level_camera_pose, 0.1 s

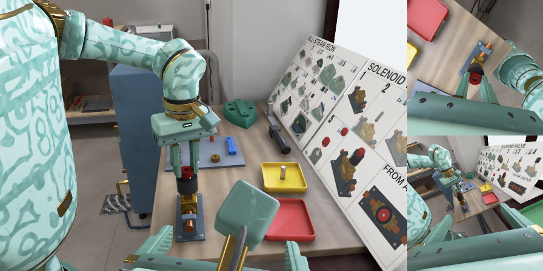R 10 228 218, 16 36 92, 98 4 -19, 110. L -52 341 538, -2 100 0, -92 -2 -39, 25. Camera 465, -2 45 90, 100 5 0
R502557305516536592598504481110 L487585384498600500408498461025

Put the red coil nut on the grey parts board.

R503557305 L487585384499600499409499458000
